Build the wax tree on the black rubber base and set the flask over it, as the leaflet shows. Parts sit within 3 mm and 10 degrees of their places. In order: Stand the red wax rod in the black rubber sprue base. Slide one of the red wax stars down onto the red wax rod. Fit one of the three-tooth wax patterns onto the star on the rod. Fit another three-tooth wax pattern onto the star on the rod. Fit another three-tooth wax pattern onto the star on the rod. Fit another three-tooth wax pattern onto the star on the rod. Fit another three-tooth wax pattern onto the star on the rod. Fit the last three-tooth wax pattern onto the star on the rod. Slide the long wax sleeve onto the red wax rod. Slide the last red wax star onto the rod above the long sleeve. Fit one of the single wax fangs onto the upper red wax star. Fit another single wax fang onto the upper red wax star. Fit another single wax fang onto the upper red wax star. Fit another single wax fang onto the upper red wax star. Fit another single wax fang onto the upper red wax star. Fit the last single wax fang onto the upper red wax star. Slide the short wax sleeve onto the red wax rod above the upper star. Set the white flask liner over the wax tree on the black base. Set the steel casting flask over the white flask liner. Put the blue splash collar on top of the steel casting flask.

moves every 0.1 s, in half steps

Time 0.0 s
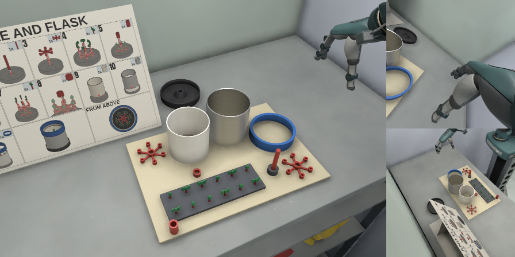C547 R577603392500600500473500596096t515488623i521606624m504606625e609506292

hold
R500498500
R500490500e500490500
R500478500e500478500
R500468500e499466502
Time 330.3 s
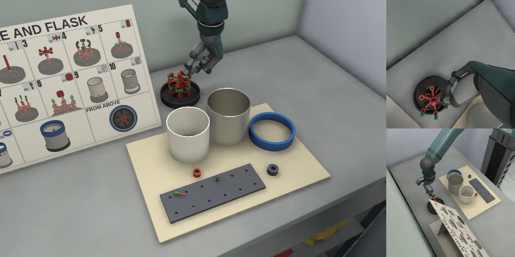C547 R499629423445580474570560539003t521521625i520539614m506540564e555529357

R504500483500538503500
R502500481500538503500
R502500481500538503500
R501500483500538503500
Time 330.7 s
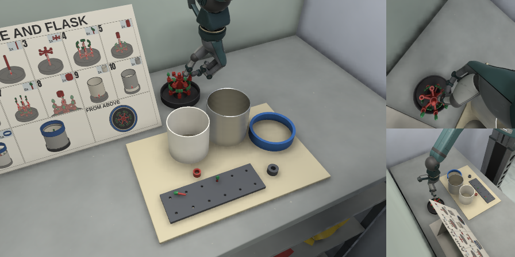C547 R499629419439579491576562519003t521521625i520539614m506540564e554522356

R498500483500538503500
R497502482500538503500
R495500483500538503500
R495500483500538503500
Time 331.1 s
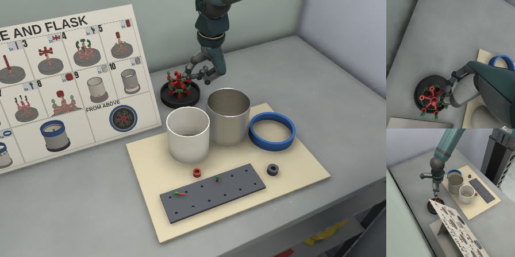C547 R498629417437577509577564497003t521521625i520539614m506540564e552517354

R493500484500536503500
R493500484497536503500
R493500484497538503500
R490500487497538503500
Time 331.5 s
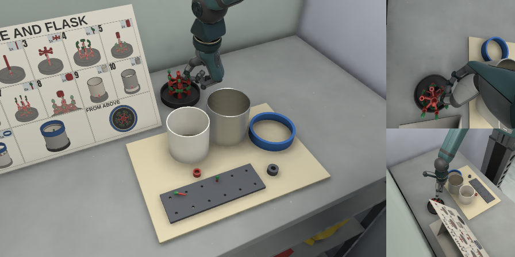C547 R497629414440576526572565476003t521521625i520539614m506540564e551515352

R490500487497534503500
R490500490499530502500
R495500493499520502500
hold
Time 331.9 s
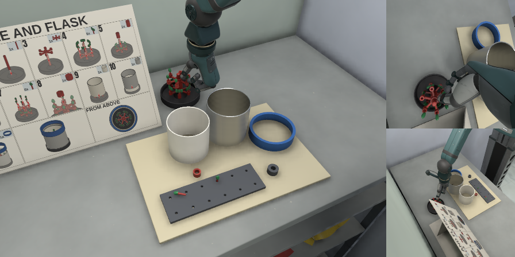C547 R495629412445575537564566461003t521521625i520539614m506540564e549515350

R500500500500502500500
hold
hold
hold
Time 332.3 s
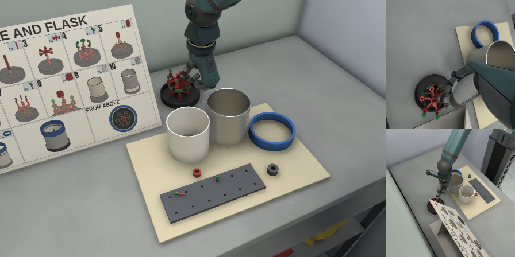C547 R495629412446575538563566460003t521521625i520539614m506540564e549515350

hold
Rt502499500i500501500
Rt502496500
Rt502495500
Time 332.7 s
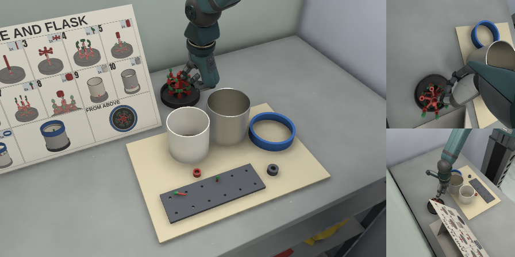C547 R495629412446575538564566460005t522520625i520539614m506540564e549515350

hold
Rt499497500
Rt498499500
hold
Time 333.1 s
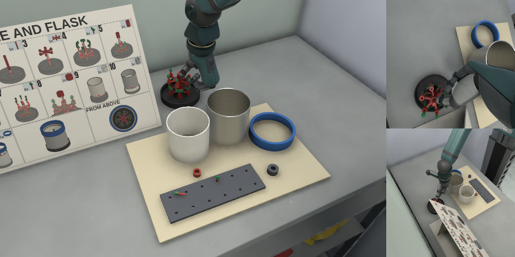C547 R495629412446575538564566460009t522516625i520540614m506540564e549515350

hold
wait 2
R501498498
R503496497
R503490497
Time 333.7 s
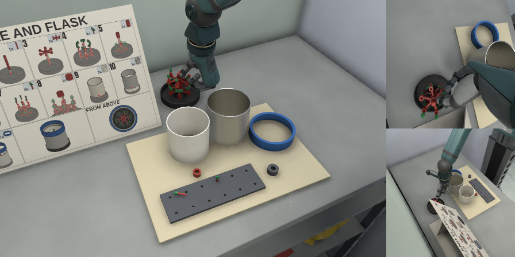C547 R495629412446575537564566460009t521516625i520540614m506540564e549514350

R504484498
R504472498500498500500
R503462497498492499500
R502458491500474497500
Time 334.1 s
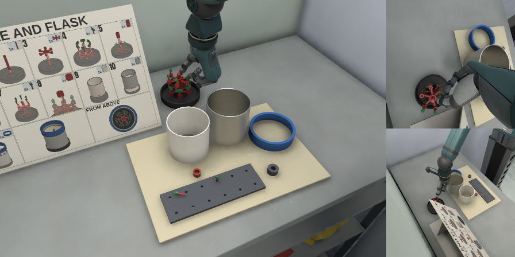C547 R496624411445575536565566462009t521516625i520540614m506540564e550509349

R507464482499454494500
R508468478499434494500
R509474476499420494500
R509478474499412494500
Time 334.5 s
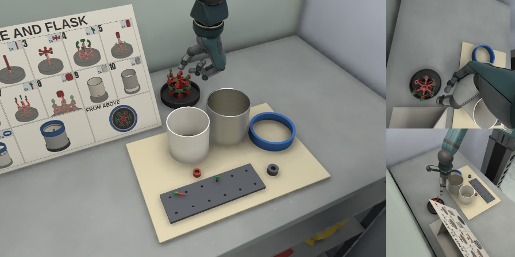C547 R497618407438577515576564488009t521516625i520540614m506540564e552502348

R509482474499410494500
R505484475499410494500
R505488475498408496500
R503488477500408497500
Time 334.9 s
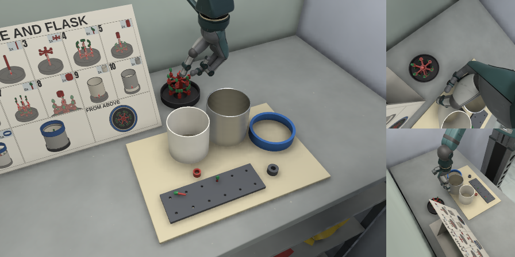C547 R499614399447580470567560543009t521516625i520540614m506540564e554499347

R502490476500408497500
R500492474500408497500
R499494473500408497500
R497494472498410499500
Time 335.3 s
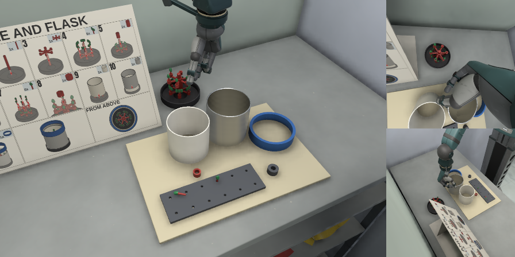C547 R500612393479580444527560575009t521516625i520540614m506540564e553498346

R497496469500410500500
R497496466500408500500
R495498462500408500500
R495500459498408499500
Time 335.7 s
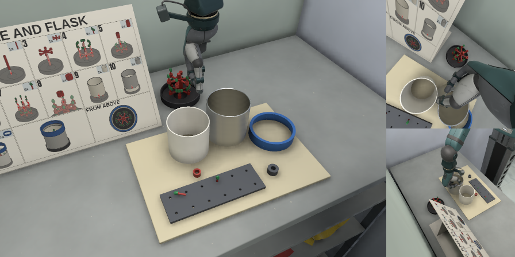C547 R501611386518580443475560576009t521516625i520540614m506540564e551498344

R495500455498410499500
R495502449498410499500
R496504448500408500500
R497506446498408499500
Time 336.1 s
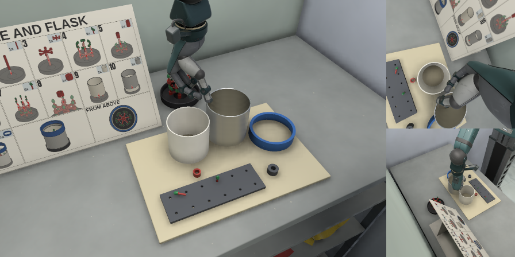C547 R501612376550580466434560544009t521516625i520540614m506540564e547496339

R497508446498410499500
R500512443498410499500
R504514444498408499500
R507514444500408500500
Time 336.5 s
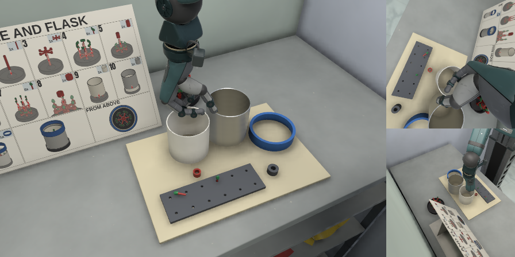C547 R501614366561579504421561494009t521516625i520540614m506540564e543493332

R510518444500408500500
R513520446498410499500
R516522449498410499500
R519526451500408500500
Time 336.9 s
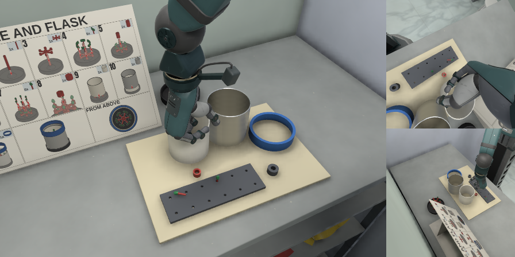C547 R503618356545580540442560446009t521516625i520540614m506540564e541490325

R522528454499408502500
R524530458500410500500
R526534462500410500500
R526538465500412500500
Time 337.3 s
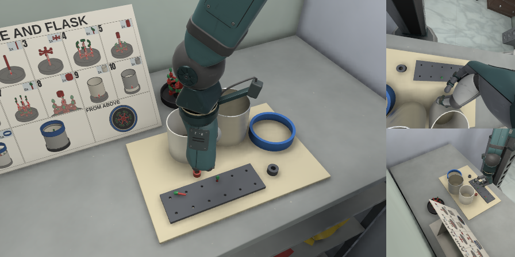C547 R506625348510580559487560421009t521516625i520540614m506540564e540489321

R527540467500416500500
R523540475500428500500
R518538481500442500500
R513536487500458500500
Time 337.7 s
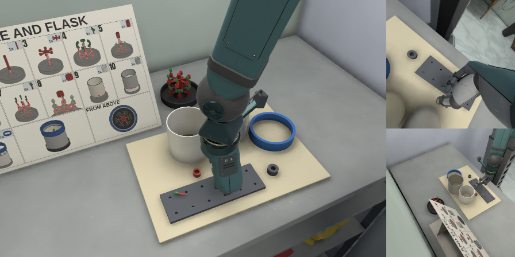C547 R510633342479580556529560425009t521516625i520540614m506540564e537491320

R509532492500474500500
R504518498502488501500
hold
R500500500500500500500
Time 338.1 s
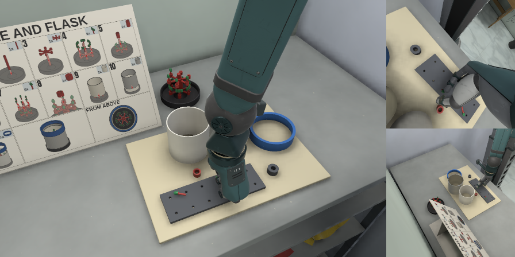C547 R511638341471580553538560430009t521516625i520540614m506540564e536494320

hold
R500502500
R500510500
R501520498
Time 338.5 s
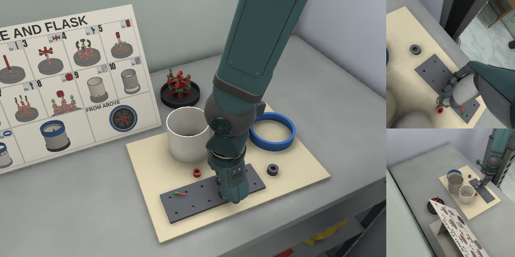C547 R511638341472580553538560430009t521516625i520540614m506540564e535495320

R501524498
R501520498
R500512500
R500504503
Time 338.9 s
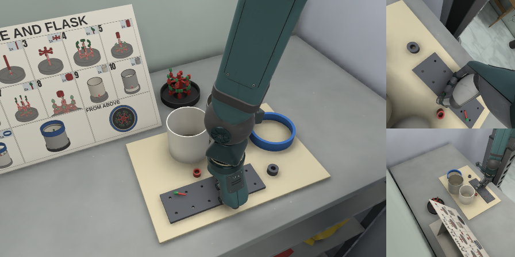C547 R511642340472580553538560430008t521516625i520539613m506540564e534498321

Ri500501500
hold
R499502502
Ri500501501
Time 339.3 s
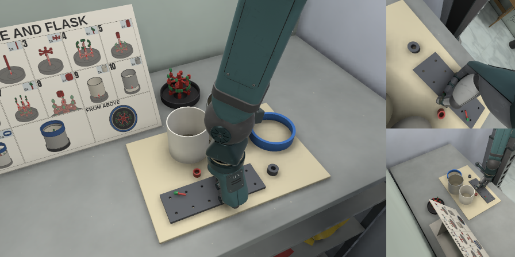C547 R511642341472580553538560430008t521516625i520538612m506540564e534498321

hold
Rt499503500
hold
hold
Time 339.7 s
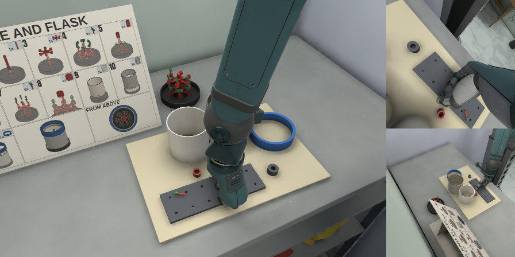C547 R511642341472580553538560430006t520518625i520538612m506540564e534499321

Rt500503500
Rt500503500
hold
Ri500501500
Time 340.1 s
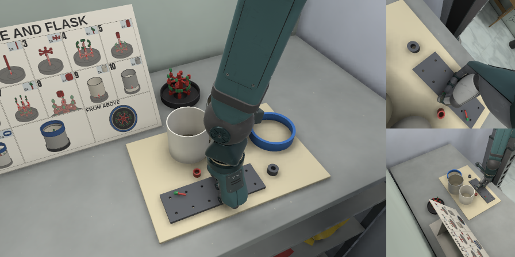C547 R511642341472580553538560430004t520520625i520538612m506540564e534499321

Rt501502500
hold
hold
Rt500501500
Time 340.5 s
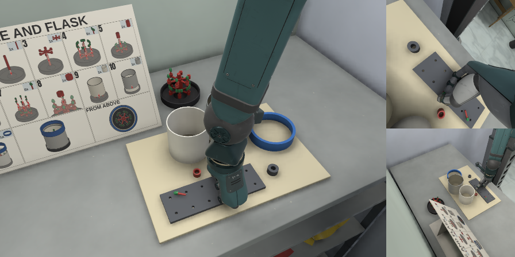C547 R511642341472580553538560430003t521521625i520538612m506540564e534499321

Ri500501501
hold
R500498500
R500494500
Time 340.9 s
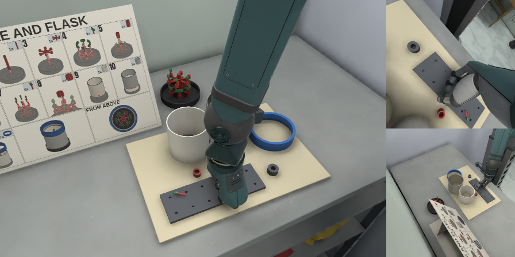C547 R511642341472580553538560430004t521521625i520539613m506540564e534498321

R500490500t501501500
R500486500t502501500
R500482500
R500478500t501501500
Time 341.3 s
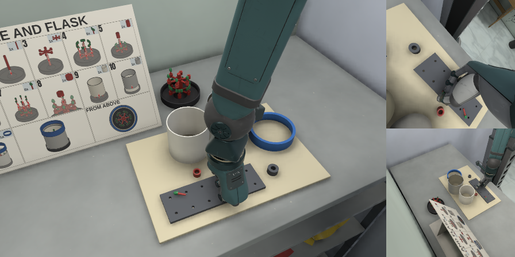C547 R511640341472580553538560430004t522521625i520539613m506540564e535496320

R500480500
Rt499501500
hold
hold
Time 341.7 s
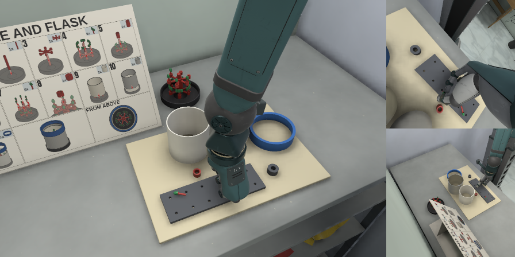C547 R511637341472580553538560430004t521521625i520539613m506540564e536494320

R499482504500510500500
R497464510500520500500
R490452518500538500500
R484450529500554500500
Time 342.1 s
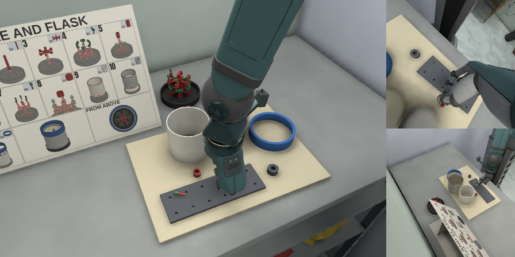C547 R510632342477580556531560426004t521521625i520539613m506540564e539490320

R480448538500570500500
R479450545500580500500
R478452552502588501500
R479458558500590503500
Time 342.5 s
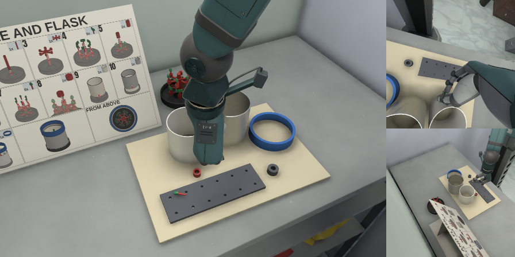C547 R507620352513580559482560422004t521521625i520539613m506540564e542486322

R479464560499590502500
R481470562499590502500
R482476566499590502500
R483480569500590503500
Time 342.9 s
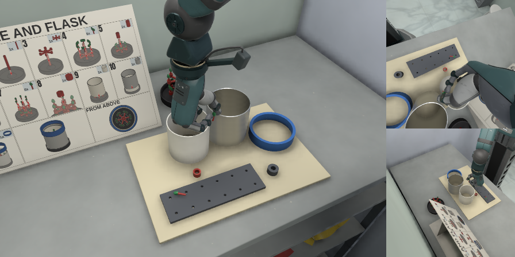C547 R504614364546580539438560449004t521521625i520539613m506540564e545488328

R486486571500590503500
R489490571500590503500
R490496572500590503500
R493500575500590503500
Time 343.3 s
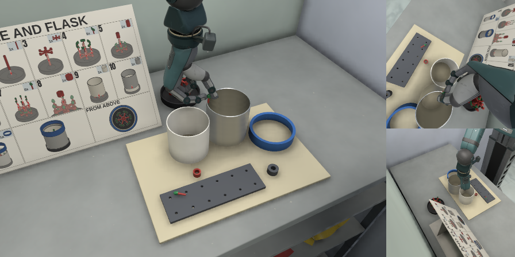C547 R502611378559581503419559499004t521521625i520539613m506540564e546495337

R497506573500588503500
R499508571500588503500
R500510570500590503500
R504512568502590504500
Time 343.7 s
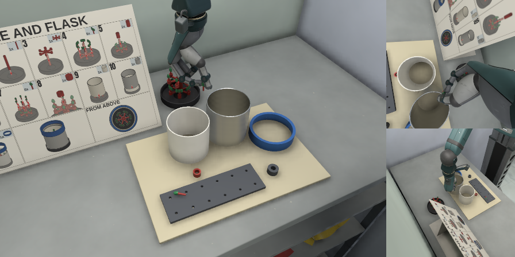C547 R501613392547581466434558548004t521521625i520539613m506540564e549504346

R505514566501590506500
R505516563501590506500
R503516562501590506500
R503514559501590506500
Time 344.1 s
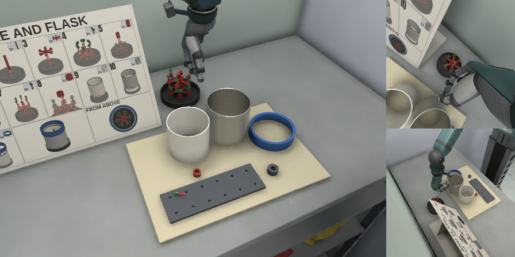C547 R501616405514582445476557579004t521521625i520539613m506540564e552512352

R503514557501590506500
R503514554501588506500
R501514550499586507500
R497516544499582507500
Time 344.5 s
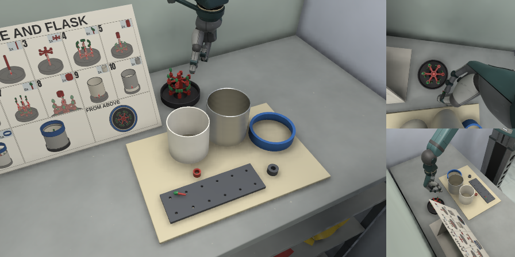C547 R500619416475582448526557578004t521521625i520539613m506540564e555518356

R497520539501572506500
R497524532499558504500
R496526520499540504500
R497526513500524503500
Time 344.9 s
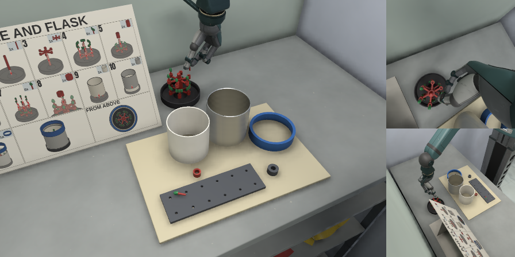C547 R498624423453580463554559560004t521521625i520539613m506540564e555525358

R498516506502512501500
hold
R500500500
hold
R500500500500500500500
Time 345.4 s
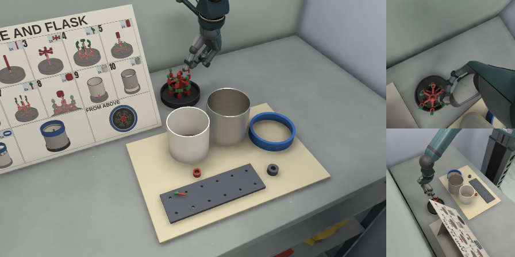C547 R498626424451580466557559557004t521521625i520539613m506540564e555527358

R501504498500506500500
R503508497500510500500
R501508498500508500500
R500510500
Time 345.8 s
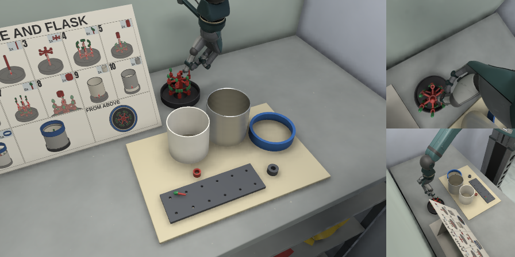C547 R498627424449580468560560554004t521521625i520539613m506540564e555527358

R500510500
R500510500
hold
hold
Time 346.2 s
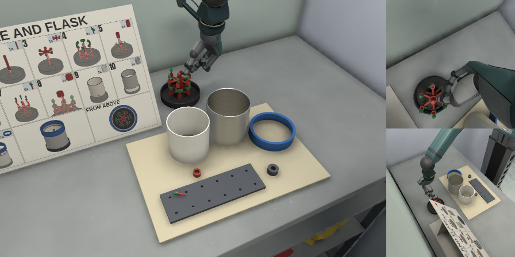C547 R498629424449580468560560554004t521521625i520539613m506540564e555529358

Rt501501500
hold
hold
hold
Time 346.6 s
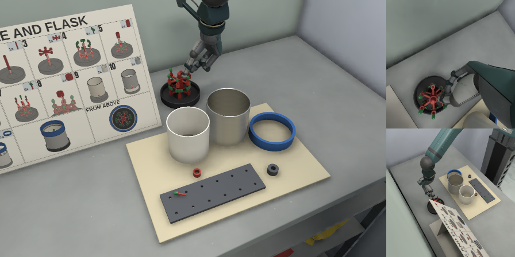C547 R498629424449580468560560554004t522521625i520539613m506540564e555529358

hold
R504500495499512502500
R508500491500524503500t500502500
R507500485500530503500
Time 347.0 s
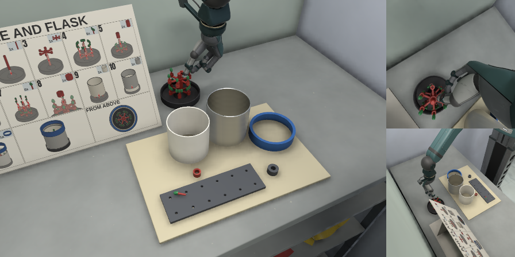C547 R499629423446579473563560549004t522521625i520539613m506540564e555526358

R505500484497534503500
R503500484497536503500
R503502484497534503500
R503500484496534502500
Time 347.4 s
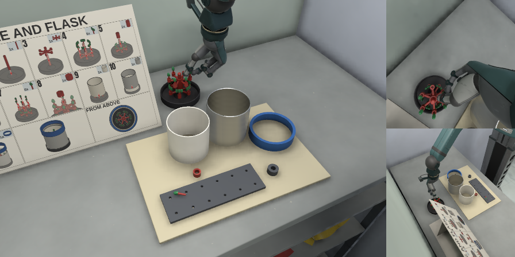C547 R499629420439578486572562531003t522522626i520539613m506540564e555520356

R503500484496536502500
R500500484496536502500
R497500485496534502500
R495500483496534502500
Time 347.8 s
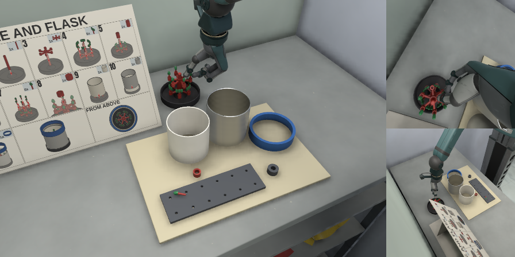C547 R499629418436577501576564510003t522522626i520539613m506540564e553517355

R495500483496534502500
R494500485496536502500
R494500485496534499500
R495500488496530499500
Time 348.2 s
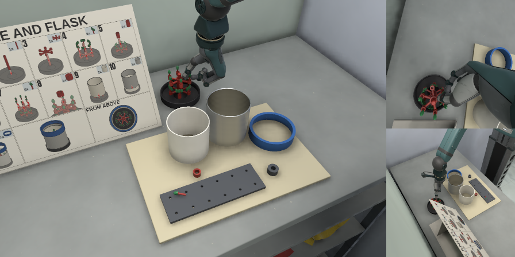C547 R498629415437577515576564489003t522522626i520539613m506540564e552515353

R495500491497524500500
R497500495498514499500
hold
R500500500500500500500
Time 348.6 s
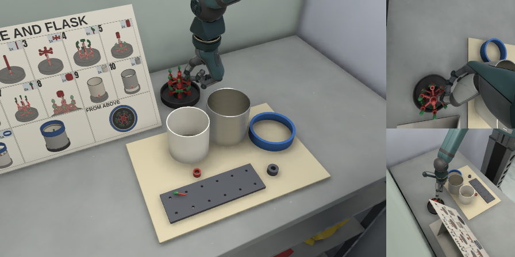C547 R497629414440577521574564479003t522522626i520539613m506540564e551516352

hold
hold
hold
hold
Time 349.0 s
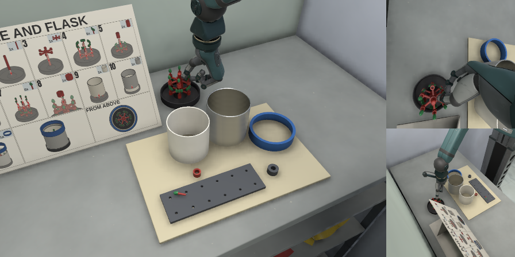C547 R497629414440577521574564479003t522522626i520539613m506540564e551515352

Rt501496500
Rt502495500
hold
Rt500496500
